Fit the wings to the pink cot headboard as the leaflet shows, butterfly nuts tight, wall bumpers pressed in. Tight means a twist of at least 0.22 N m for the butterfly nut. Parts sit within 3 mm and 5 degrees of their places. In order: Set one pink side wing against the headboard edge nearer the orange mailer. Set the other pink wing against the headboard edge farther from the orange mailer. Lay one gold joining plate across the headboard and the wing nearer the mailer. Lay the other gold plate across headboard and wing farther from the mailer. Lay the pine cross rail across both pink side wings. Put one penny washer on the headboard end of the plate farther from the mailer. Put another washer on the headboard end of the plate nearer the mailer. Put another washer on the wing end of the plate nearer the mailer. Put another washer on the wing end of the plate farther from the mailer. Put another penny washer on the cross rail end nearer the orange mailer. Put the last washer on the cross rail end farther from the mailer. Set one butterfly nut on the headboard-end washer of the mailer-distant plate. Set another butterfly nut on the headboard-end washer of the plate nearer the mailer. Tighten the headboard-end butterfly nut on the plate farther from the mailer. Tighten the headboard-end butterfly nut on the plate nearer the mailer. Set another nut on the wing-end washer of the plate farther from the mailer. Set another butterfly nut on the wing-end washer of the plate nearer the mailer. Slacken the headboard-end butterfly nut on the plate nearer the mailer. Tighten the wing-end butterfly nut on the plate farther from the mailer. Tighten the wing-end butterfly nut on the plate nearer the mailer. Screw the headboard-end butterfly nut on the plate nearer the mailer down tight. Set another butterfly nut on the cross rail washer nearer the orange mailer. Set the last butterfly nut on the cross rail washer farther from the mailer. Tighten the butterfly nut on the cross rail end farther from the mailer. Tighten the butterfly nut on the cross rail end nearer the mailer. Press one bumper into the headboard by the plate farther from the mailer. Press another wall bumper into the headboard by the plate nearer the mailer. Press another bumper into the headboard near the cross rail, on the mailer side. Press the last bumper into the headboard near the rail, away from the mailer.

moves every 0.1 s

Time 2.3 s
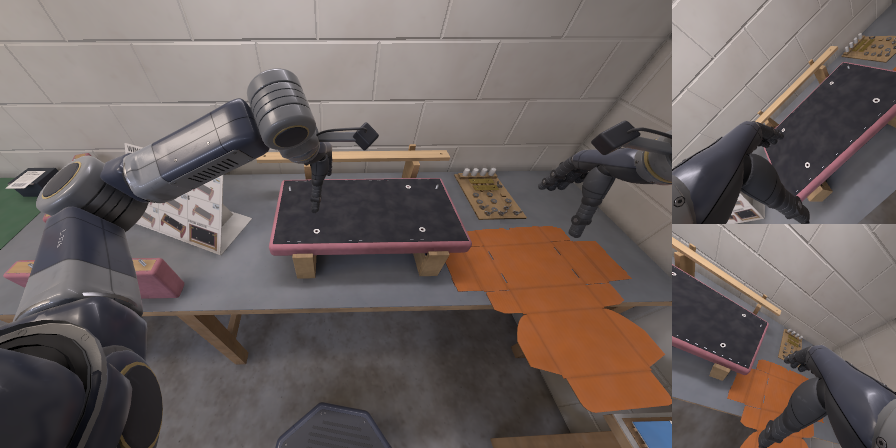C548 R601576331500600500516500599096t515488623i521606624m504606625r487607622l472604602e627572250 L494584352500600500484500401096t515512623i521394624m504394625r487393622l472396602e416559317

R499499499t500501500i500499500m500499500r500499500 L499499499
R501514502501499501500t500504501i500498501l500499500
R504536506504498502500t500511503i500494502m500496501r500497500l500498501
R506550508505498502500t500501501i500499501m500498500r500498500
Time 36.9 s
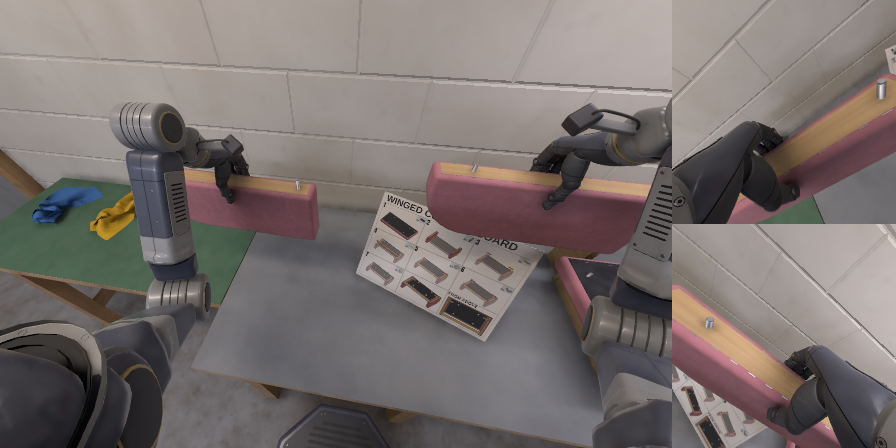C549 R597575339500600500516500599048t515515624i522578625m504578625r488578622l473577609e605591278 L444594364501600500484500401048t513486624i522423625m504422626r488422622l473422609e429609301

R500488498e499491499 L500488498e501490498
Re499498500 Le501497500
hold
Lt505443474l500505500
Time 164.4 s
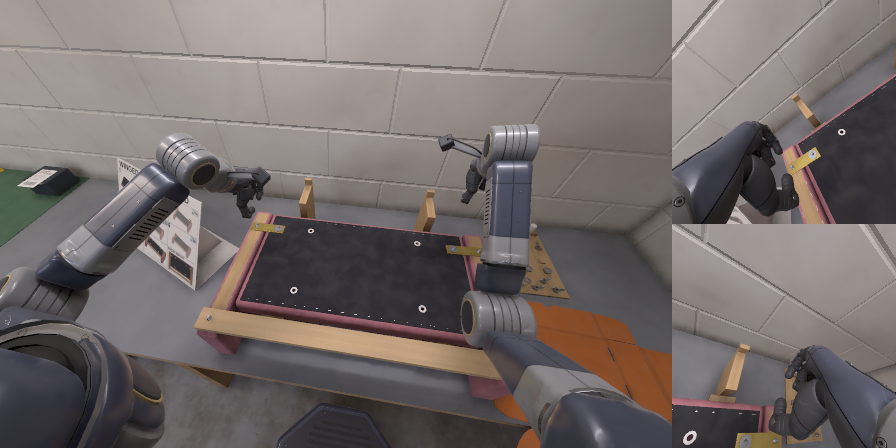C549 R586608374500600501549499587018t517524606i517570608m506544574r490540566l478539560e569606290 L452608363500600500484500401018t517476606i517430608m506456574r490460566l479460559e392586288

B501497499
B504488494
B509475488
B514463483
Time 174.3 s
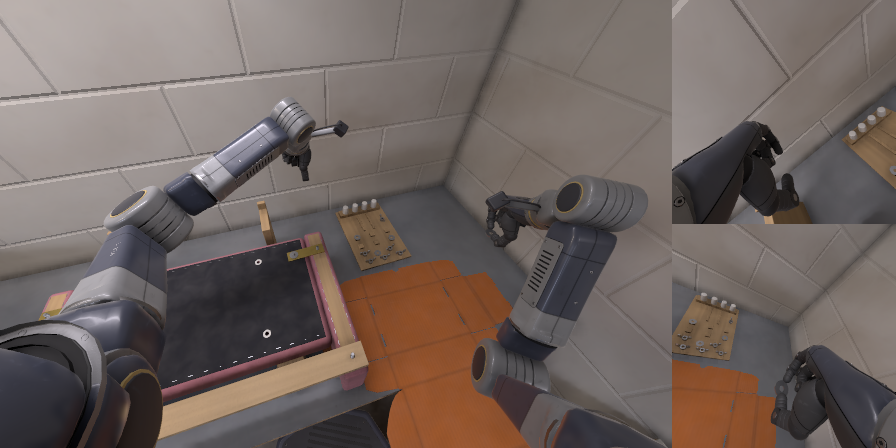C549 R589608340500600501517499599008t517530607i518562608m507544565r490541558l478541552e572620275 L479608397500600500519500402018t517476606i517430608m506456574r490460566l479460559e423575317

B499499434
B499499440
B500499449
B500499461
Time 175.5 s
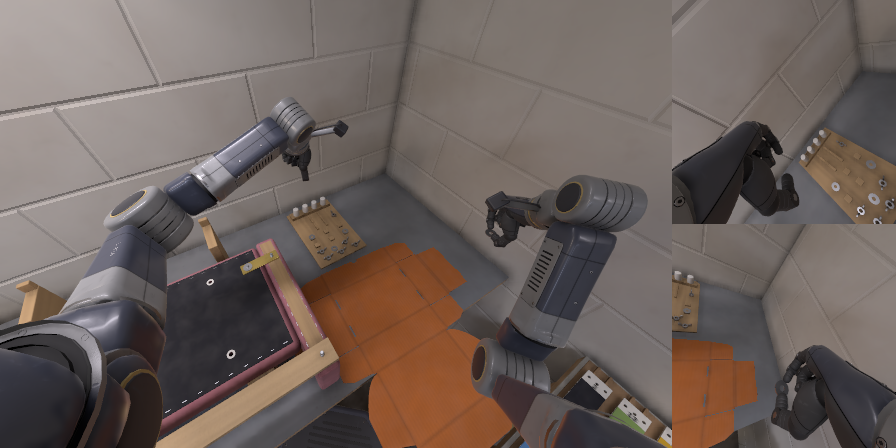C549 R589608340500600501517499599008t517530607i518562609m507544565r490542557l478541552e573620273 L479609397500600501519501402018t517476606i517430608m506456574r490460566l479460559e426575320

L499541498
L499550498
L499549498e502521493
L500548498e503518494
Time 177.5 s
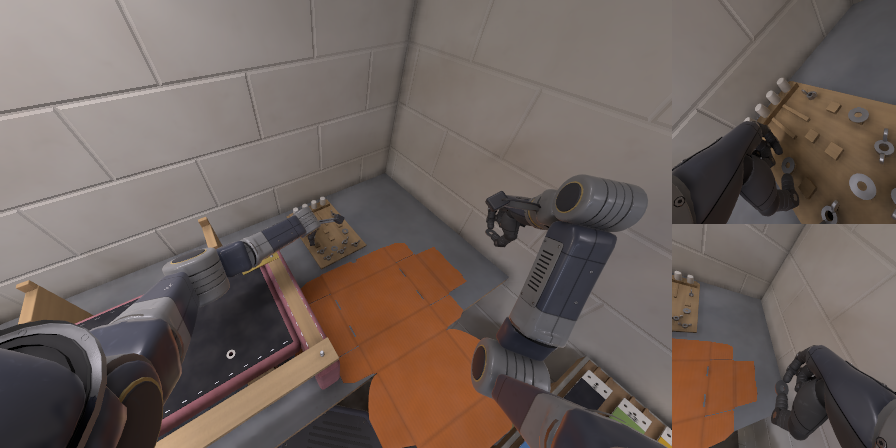C549 R589608340500600500517499599008t517530607i518562609m507544565r490542557l478541552e573620273 L479679396500600500519500402018t517476606i517430608m506456574r490460566l479460559e437602310

L499506499
L500504499
hold
hold
Lt500496500i500504500
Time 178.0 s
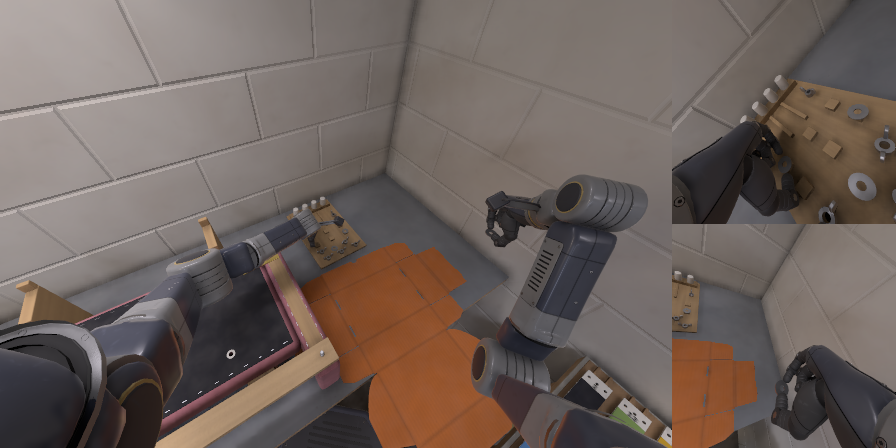C549 R589608340500600501517499599008t517530607i518562609m507544565r490542557l478541552e573620273 L479681396500600500519500402018t517476606i517430608m506456574r490460566l479460559e438603310

Lt501495500i501505500
L499499498i501505500
Li500505500
Li500505500
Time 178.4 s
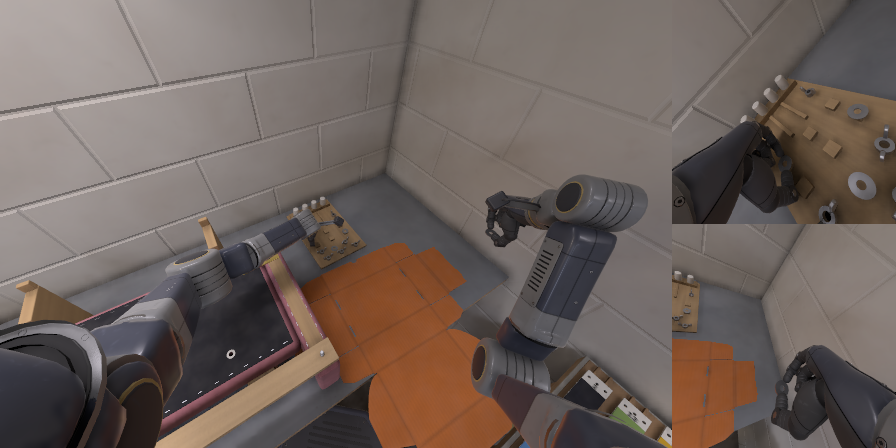C549 R589608340500600501517499599008t517530607i518562609m507544565r490542557l478541552e573620273 L479681396500600500519500402011t518471606i518436608m506456574r490460566l479460559e438603310

Lt500499500i501505500
Lt499497500i500503500
L500499499t499499499i500502499
Lt500497498i501503497m500500497r500500497l500500498
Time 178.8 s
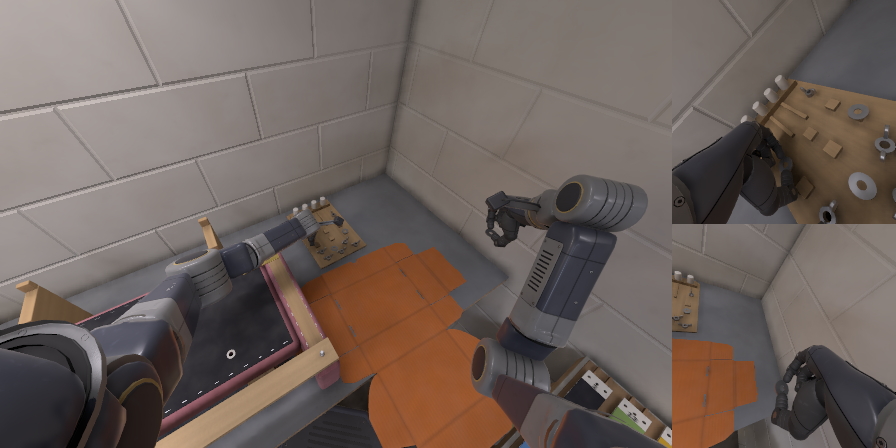C549 R589608340500600501517499599008t517530607i518562609m507544565r490542557l478541552e573620273 L479681396500600500519500402009t517471607i518438608m507456574r490460566l479460559e438603310

hold
Lt501496499i501505498m500500497r500500497l501500497
Lm500500497r500500497
Lm500500497r500500497l501499498
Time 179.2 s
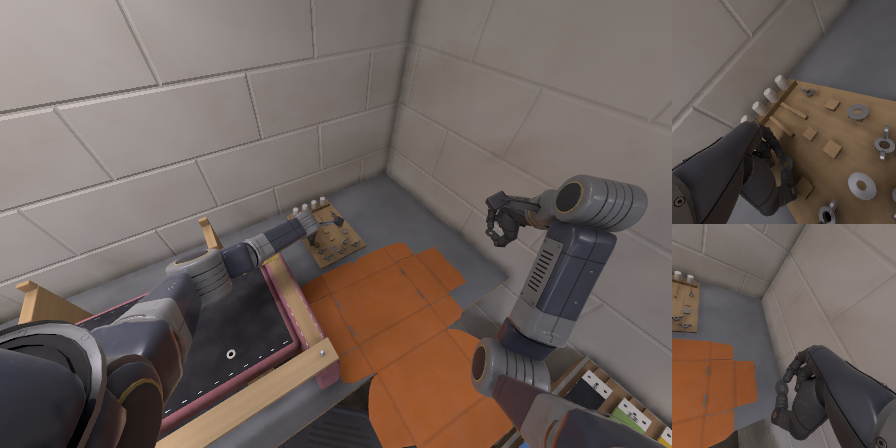C549 R589608340500600501517499599008t517530607i518562609m507544565r490542557l478541552e573620273 L479681396500600500519500402008t518470607i518438608m507456570r490460562l479460556e438603310

Lm500500497r500500497l500500498
hold
R502499501 Lm500500497r500499498l500500498
R514499512 L500496499
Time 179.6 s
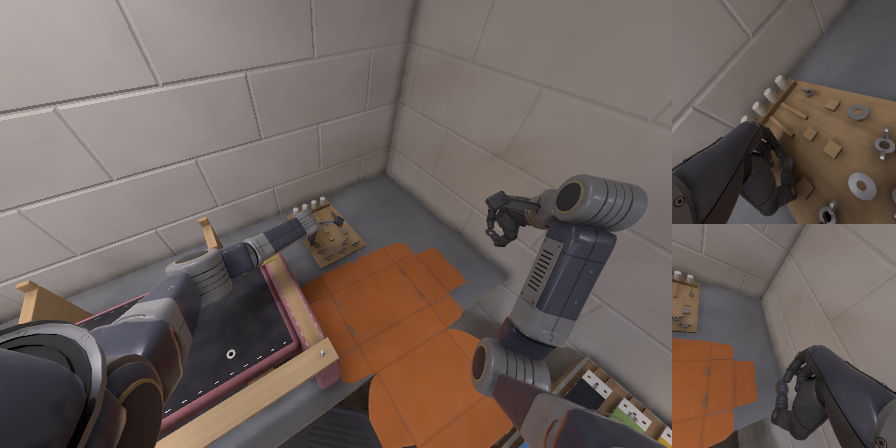C549 R590608341500600500517499599008t517530607i518562609m507544565r490542557l478541552e573620273 L479680396500600500519500402008t518470607i518438608m507456567r490460560l479460554e438603310

R527499524 L499492499
R533499529 L498489498m500499498r499499499l500499499
R532499527 L496484497500501500500
R519499515 L489472494500503500500e477493498
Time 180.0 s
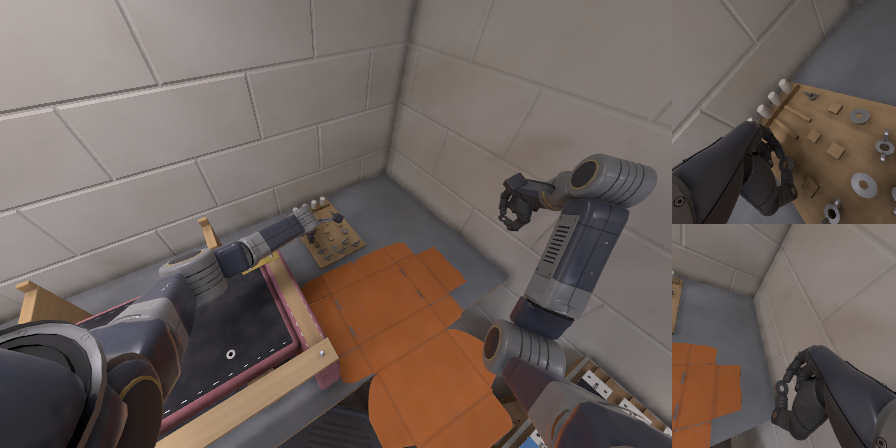C549 R603608352500600500517500599008t517530607i518563609m507544565r490542557l478541552e579613279 L478676395500600500518500402009t518470607i518438608m507455564r490459558l479459553e434602309

R505498503 L480460490500505500500t500496497r500499499e465491494
L475456488500506500500e463490491
L475456488500507500500e466489490
L477456489500507500500e469487490
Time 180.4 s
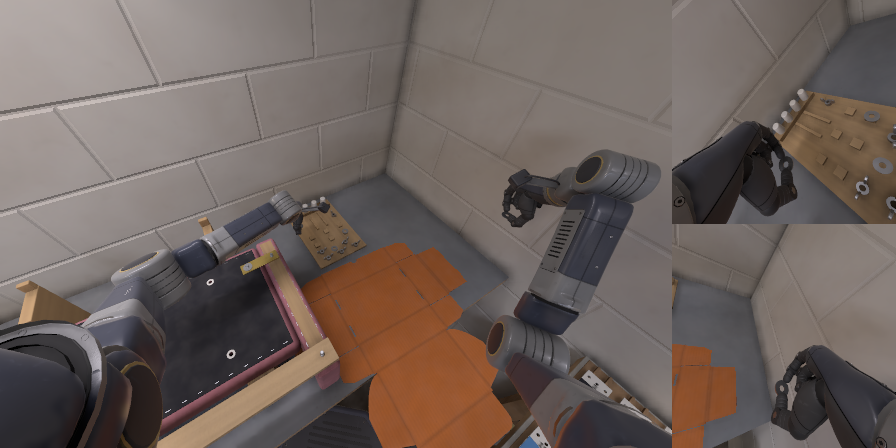C549 R604607353500600501517499599008t517530607i518563609m507544565r490542557l478541552e580612280 L469658391500600501509501400009t518470607i518438608m507455564r490458558l478459552e418598305

L478457489499506500500e472486491
L477456489499506500500e474484491
L477456489499507500500e475482491
L477456488500507500500e477482491
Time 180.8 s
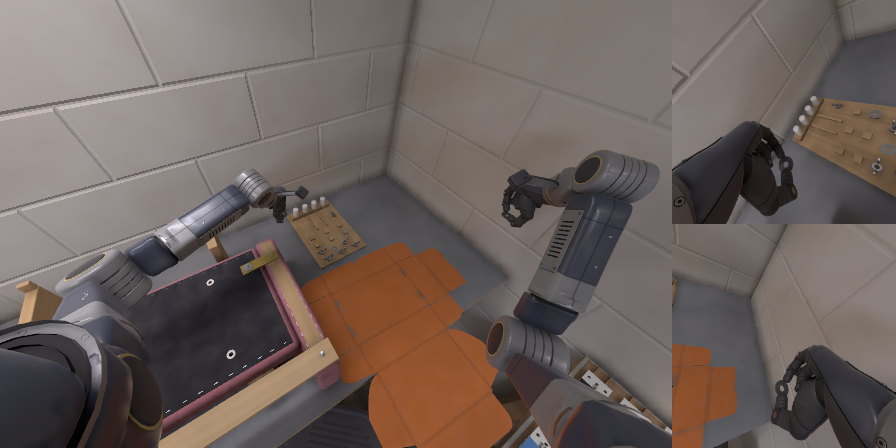C549 R604608354500600500517499599008t517530607i518563609m507544565r490542557l478541552e580612280 L458638387500600501499501400009t518470607i518438608m507455564r490458558l478459552e405592300

L477456488500506500500e479483490
L477456489500506500500e481481491
L477457489499506500500
L478457489499506500500
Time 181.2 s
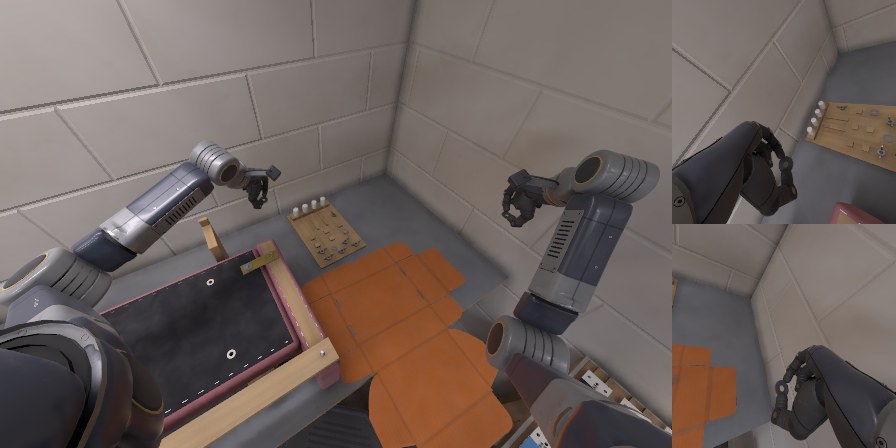C549 R604608354500600501517499599008t517530607i518563609m507544565r490542557l478541552e580612280 L449621383500600501491501400009t518470607i518438608m507455564r490458558l478459552e396584295

L480460490500506500500
L487475493500504500500t501497498
Li500504499m500501501
Lt500498498m500501502r500500501l500500501
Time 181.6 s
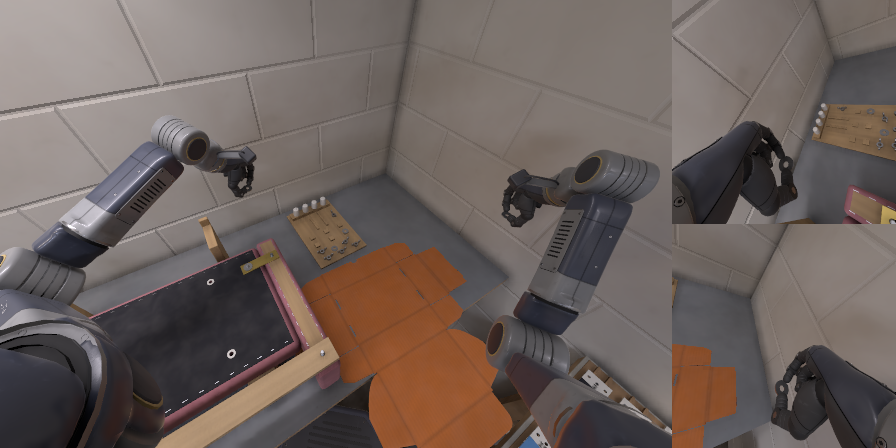C548 R604608354500600501517499599008t517530607i518563609m507544565r490542557l478541552e580612280 L442608379500600501484501401009t518470607i518438608m507455564r490458558l478459552e393579293

Lt500498498i500503499
L501499499m500500502r500501502l500501502
Lm500500502
hold
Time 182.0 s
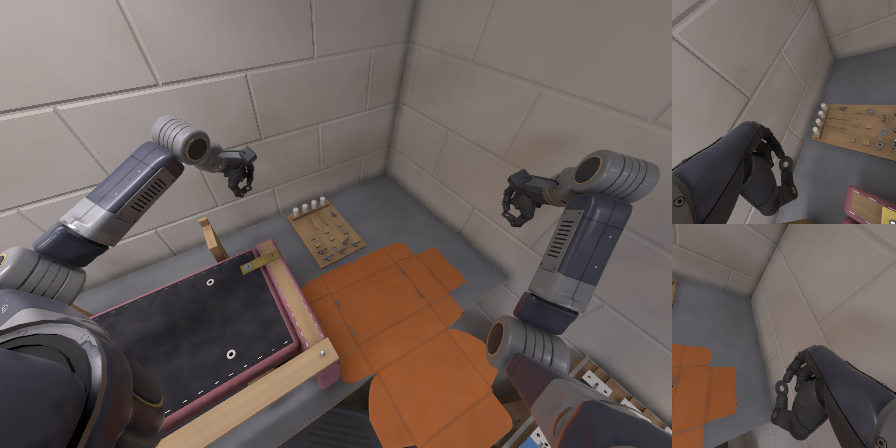C549 R604608354500600500517499599008t517530607i518563609m507544565r490542557l478541552e580612280 L442608379500600500484500401008t518470607i518438609m507456566r490458559l478460554e392579293

R499500498
Rt499502499
hold
hold
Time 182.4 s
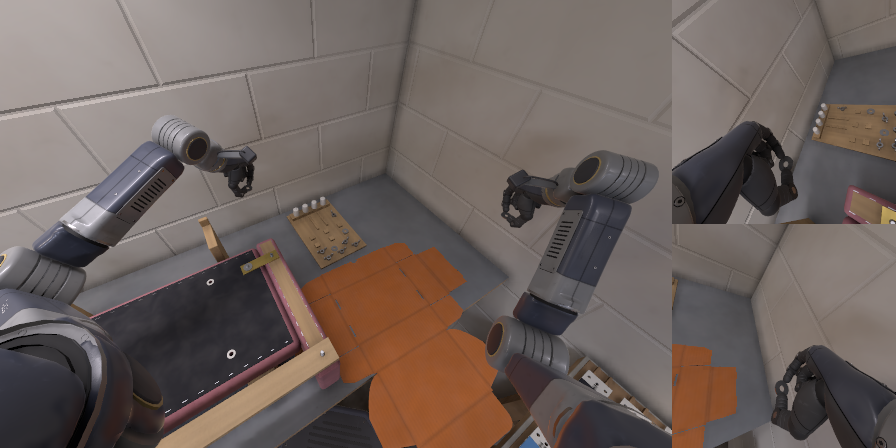C549 R604608353500600501517499599008t517530607i518562609m507544565r490542557l478541552e580612280 L442608379500600501484501401008t518470607i518438609m507456568r490459560l478460554e393579293

B499501503
Rt499502498 B496505511
Rt500501499i501496498m500500501r500500501l501500501 B493511523
Rm500500502r500499502 B489516535
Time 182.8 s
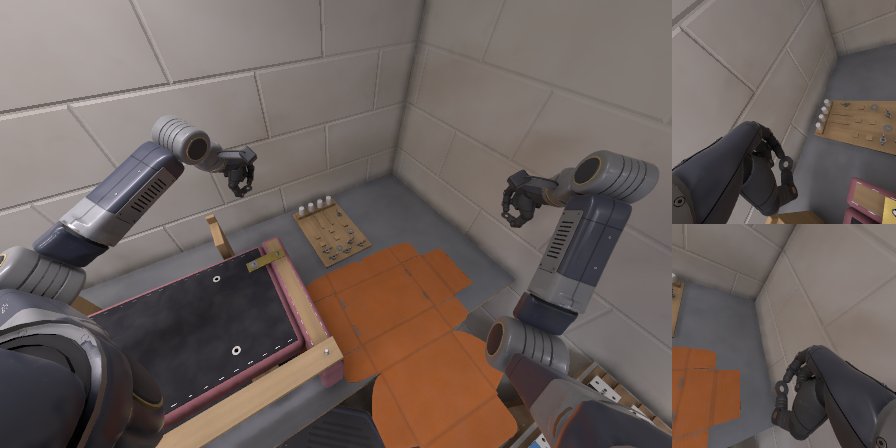C549 R603608353500600500517500599008t517530607i518562609m507544565r490542557l478541552e578612279 L442608379499600500484500401008t518470607i518438609m507456568r490459560l478460554e391579292

R495497498l501499502 B484521546
Rm500500502r500499502 B481525555
B479529562
B476531568
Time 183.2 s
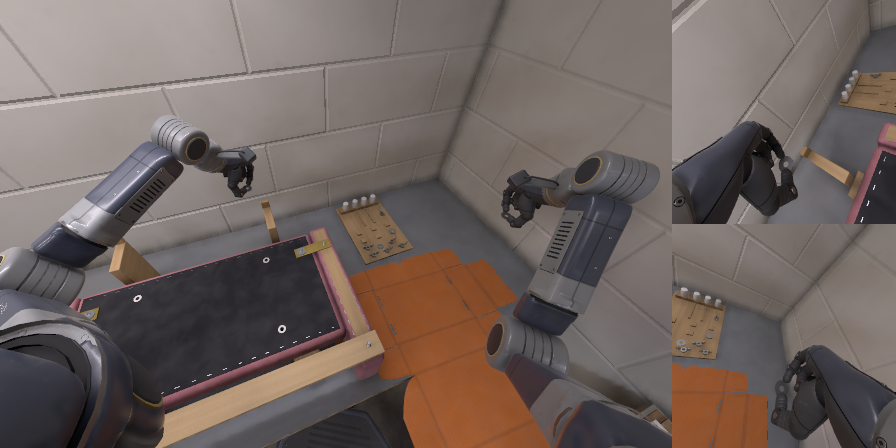C549 R604608353500600500517499599008t517530607i518562608m507544567r490541560l479540554e576612280 L442608379500600500484500401008t518470607i518437609m507456568r490459560l478460554e388579288

B474532573
B474532575
B475533574
B475532572
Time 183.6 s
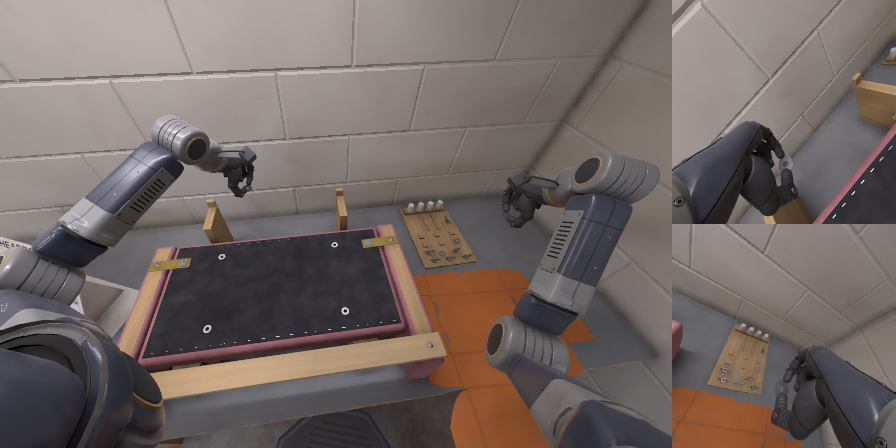C549 R604608353501600500517500599008t517530607i518562608m507544567r490541560l479540554e580612280 L442608379500600501484501401008t518470607i518437609m507456568r490459560l478460554e393579292

B476530568
B479527562
B482524554
Rt499501498i500495498 B485520545
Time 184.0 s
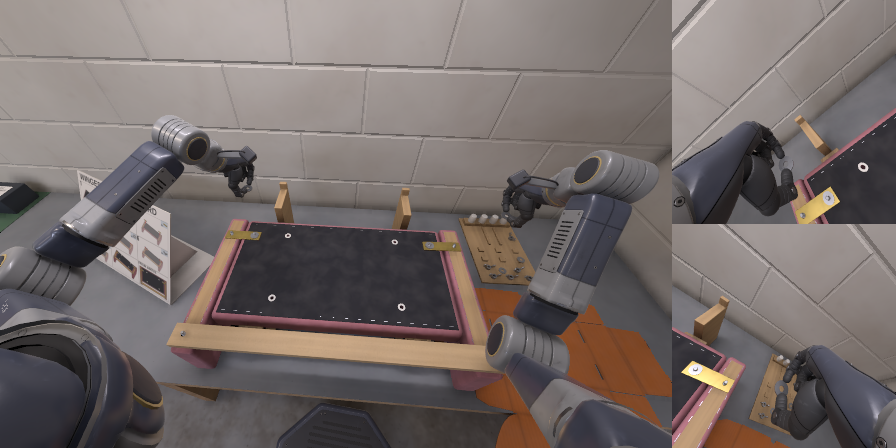C548 R605607354501600500517499599008t517530607i518562608m507544567r490541560l479540554e581612280 L443608379501600501484501401008t518470607i518437609m507456568r490459560l478460554e394579293

B489516534
B493511522
B497505511
hold
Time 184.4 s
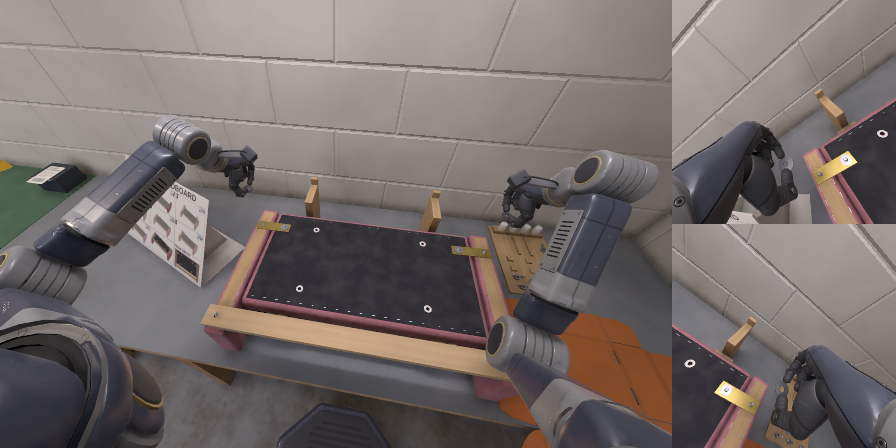C548 R605607354501600500517499599009t517529606i518562609m507544567r490541560l479540554e581612280 L443608380501600501484501401008t518470607i518437609m507456568r490459560l478460554e394579293

hold
hold
hold
hold
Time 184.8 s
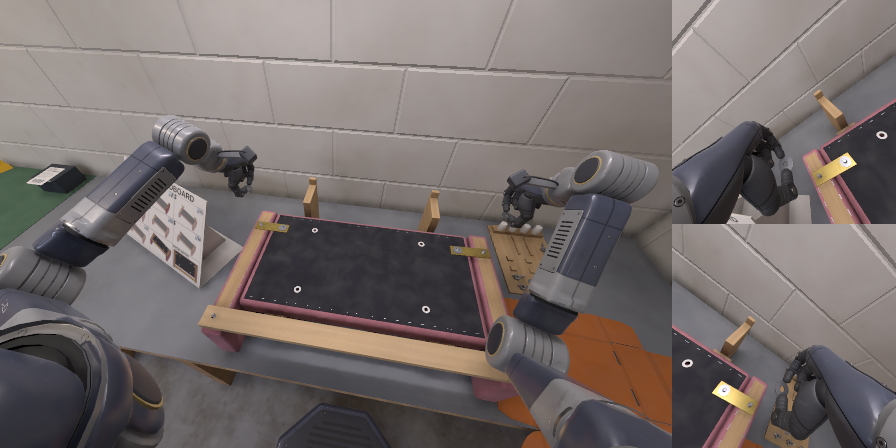C549 R604608353500600500517499599009t517529606i518562609m507544567r490541560l479540554e579612280 L442608379500600500484500401008t518470607i518437609m507456568r490459560l478460554e392579293

hold
hold
hold
hold
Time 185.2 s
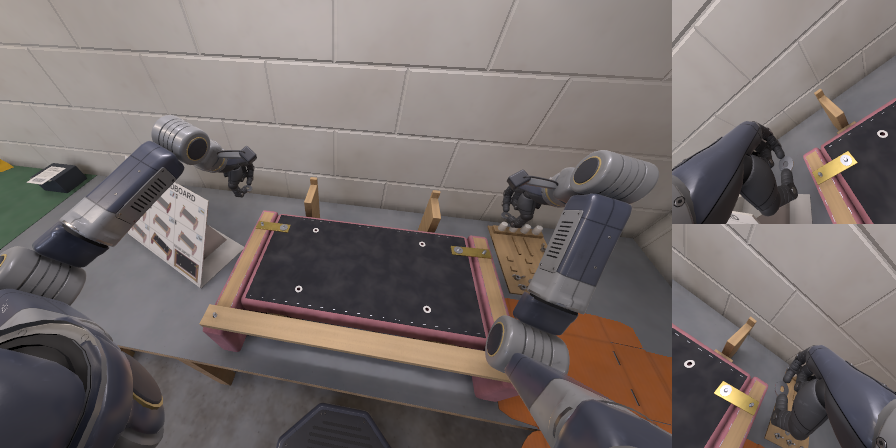C549 R604608354501600500517499599009t517529606i518562609m507544567r490541560l479540554e580612280 L442608379500600501484501401008t518470607i518437609m507456568r490459560l478460554e393579293

R502518498 L501518500
R504537498 L501537500
R505544499500501500500 L502544500500501500500e506522494
R504542499 L502543501e506519495
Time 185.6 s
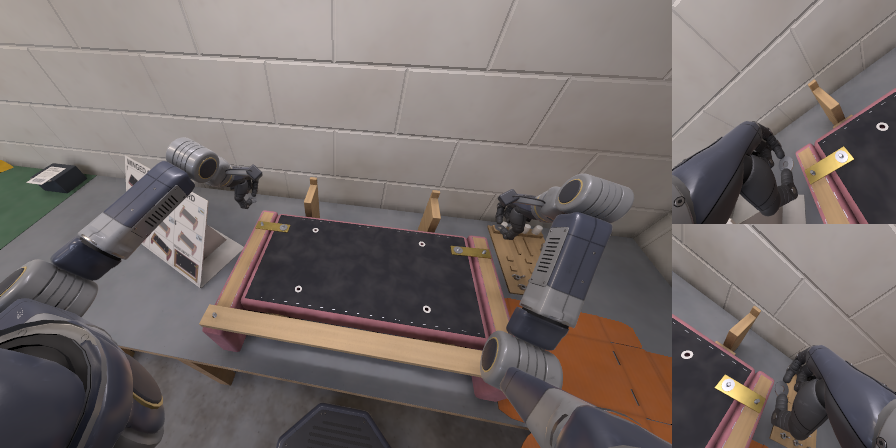C549 R606621354500600500517500598009t517529606i518562609m507544567r490541560l479540554e577618274 L443621380500600500483500401008t518470607i518437609m507456568r490459560l478460554e394586291

R504539498 L502543502e507520495
R504535498 L502541501e508519496
R502529499 L501529500
R501522499 L501517499t499499499i501505498r500500501
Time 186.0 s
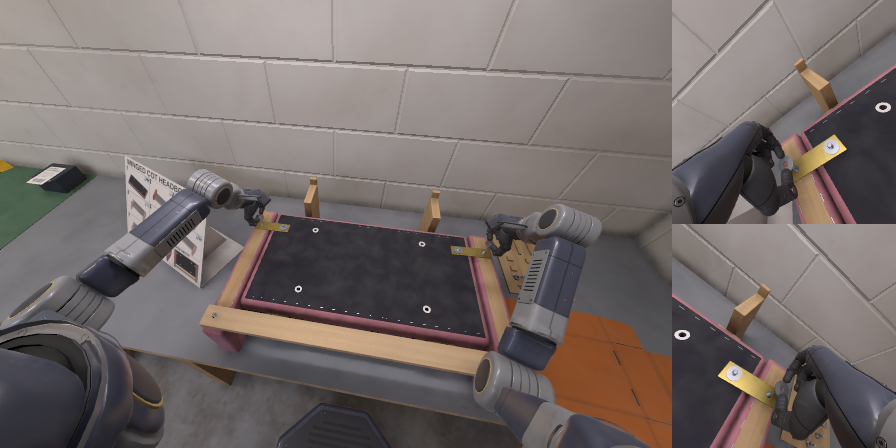C549 R607635353500600500518500598009t517529606i518562609m507544567r490541560l479540554e574623267 L444637381500600500483500401008t518470607i518437609m507456568r490459560l478460554e397594288

R501514498 L500511499
R501509498 L500508499
R500504499
hold
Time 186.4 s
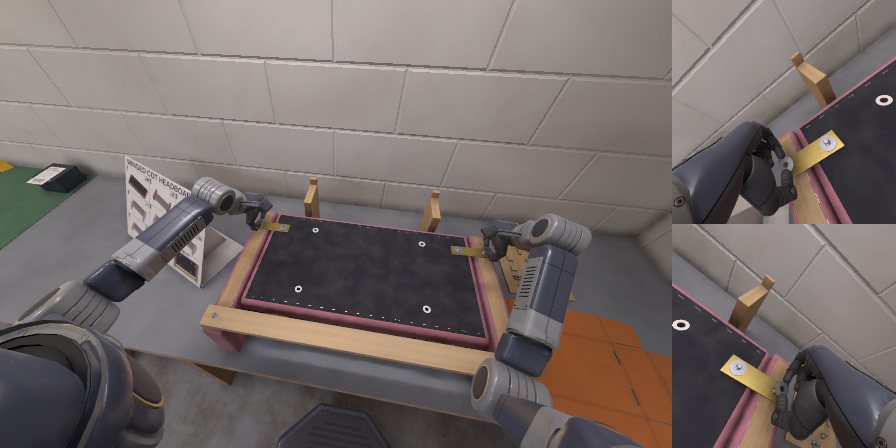C549 R607642353500600500518500598009t517529606i518562609m507544567r490541560l479540554e573624266 L444642381500600500483500401008t518470607i518438609m507456568r490459561l478460555e398596288

hold
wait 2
R500500499 L500501499
R500502499 L500502499
R499503499 L500503499
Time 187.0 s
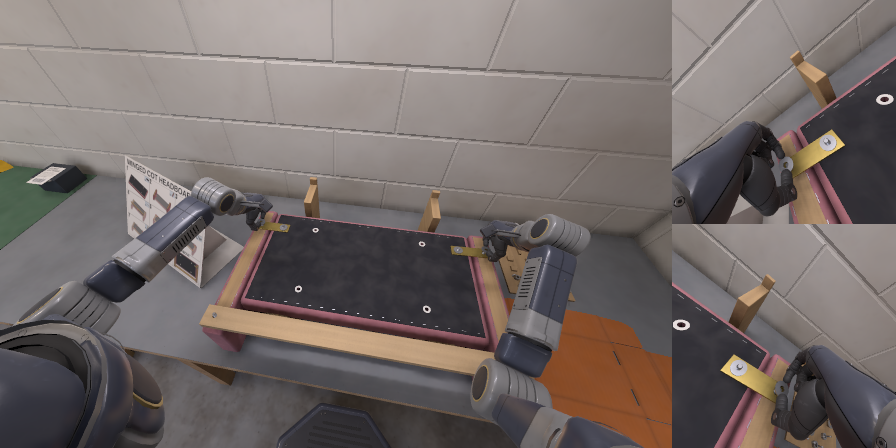C549 R607642353501600500518500598009t517529606i518562609m507544567r490541560l479540554e573624265 L443643381500600500483500401008t517470607i518438609m507456568r490459561l478460555e398596288

R500503499 L500503499
R500503499 L500503498
R500503499 L500503498
R500502499t500502499m500500499r499501499 L500502499
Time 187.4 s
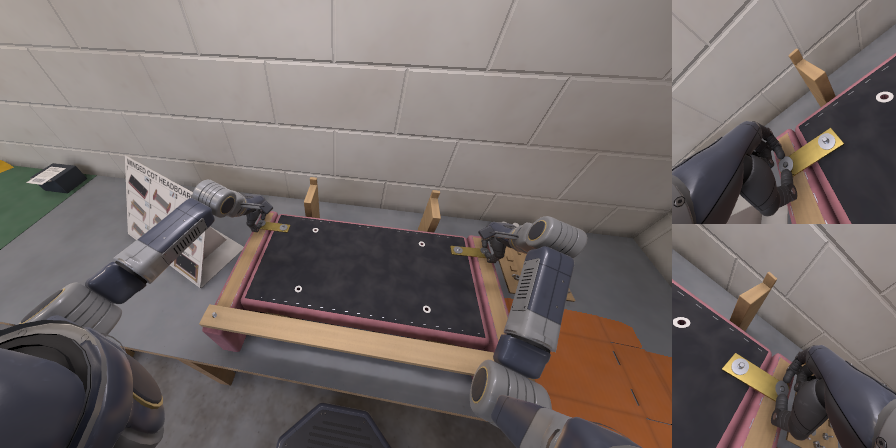C549 R607644353500600500518500598009t517529606i518562609m507544567r490541560l479540554e572625265 L443644381500600501483501401008t518470607i518438608m507456568r490459561l478460555e398597287

hold
hold
hold
R500500499 L500500499t500499499i500502499
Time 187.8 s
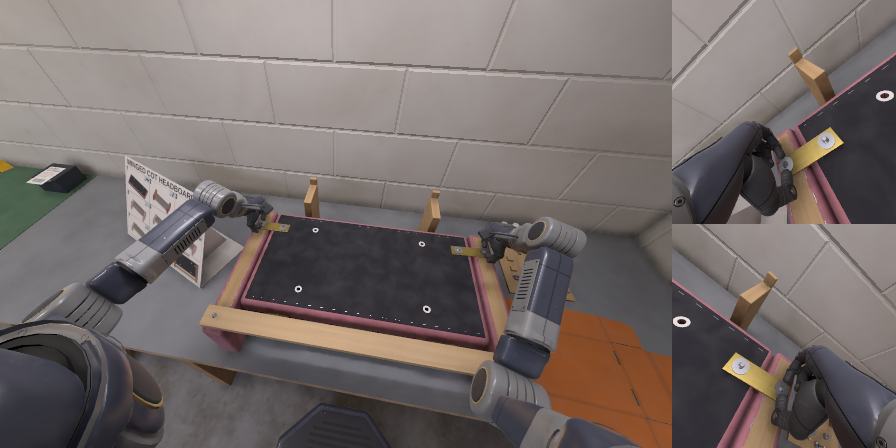C549 R607644353500600500518500598008t517529607i518562609m507544567r490542559l479540554e572625265 L443645381500600500483500401009t518470607i518438608m507456568r490459561l478460555e398597287

R500501499i501497498 Lt500501500i500501500
R500501499t500501500i500499500 L500501499t500502500i500498500
R500501499t500499500i500501500 Lt500501500i500499500
Rt500497500i500502500 Lt500502500i500497500
